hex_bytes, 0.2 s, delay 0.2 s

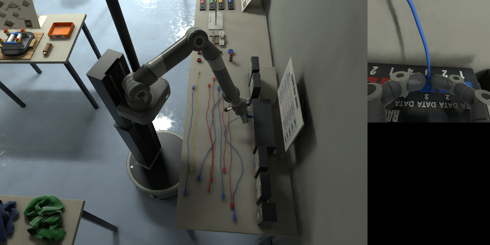R 296 1455 894, 44 90 -2, 6 -1 100, 7, tips 0 -17 159, 30 126 155, 0 13 160, -30 126 156. Base. Camera 1507, -7 86 51, 100 8 0

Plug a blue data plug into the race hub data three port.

84E7FE7D7800800800FFF800800800800800800800800800800800800800800800
